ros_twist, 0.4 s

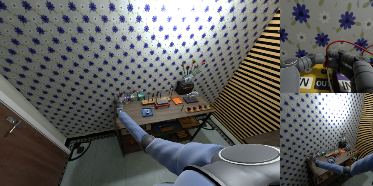R 1137 -111 118, 98 -17 -7, -16 -98 7, 2, tips 0 -14 159, 15 10 161, -15 12 161. Base. Head -20 38. Camera 139 -33 900, 74 -27 -62, -34 -94 0

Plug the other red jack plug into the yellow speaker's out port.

twist: {linear: {x: 0.003, y: 0.001, z: -0.013}, angular: {x: 0.00, y: 0.00, z: 0.00}}
gripper: {position: 0.000}
thumb: {thumb_x: 0.000, thumb_y: 0.003, thumb_z: -0.003}
index: {index_x: 0.000, index_y: -0.003, index_z: -0.001}
middle: {middle_x: 0.000, middle_y: -0.002, middle_z: -0.002}
cmd_vel: {linear: {x: 0.000, y: 0.000}, angular: {z: 0.000}}
head: {pan: 0.00, tilt: 0.00}
